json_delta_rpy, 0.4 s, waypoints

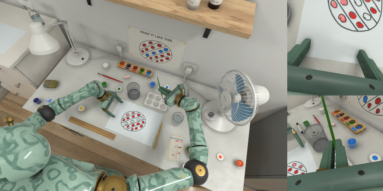R 651 -334 908, 52 77 -37, 83 -56 0, 5. L 535 -87 766, -11 -54 -84, -98 20 0, 96. Base. Camera 192 -323 1700, 45 9 -89, 22 -98 1

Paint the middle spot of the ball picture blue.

{"right": {"position": {"x": 3.2, "y": 2.5, "z": -3.0}, "rotation": {"roll": 0.0, "pitch": -0.3, "yaw": 0.2}, "grip": 0.00}, "left": {"position": {"x": 0.5, "y": 0.8, "z": -4.5}, "rotation": {"roll": 0.5, "pitch": 0.0, "yaw": 0.0}}, "base": {"forward": 0.0, "left": -0.1, "turn_left": 0.0}}
